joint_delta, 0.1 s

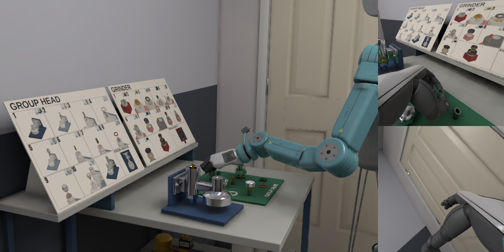R joints -45 14 57 144 59 -8 67, 311 -464 362, 94 33 -1, 32 -89 32, 96, tips 15 -12 123, 21 106 124, 4 106 125. L joints 11 30 -16 95 -17 -51 121, 564 364 49, 72 -26 -64, -34 -94 0, 2, tips 18 -34 106, 19 -57 108, 6 -44 69. Torso joints 340. Base. Camera -304 1555 485, 62 -76 -19, -78 -63 1

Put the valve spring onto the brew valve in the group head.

R499500499500500501499500 L487527527561529440492498t500498499i501504498m500500498 B500500500
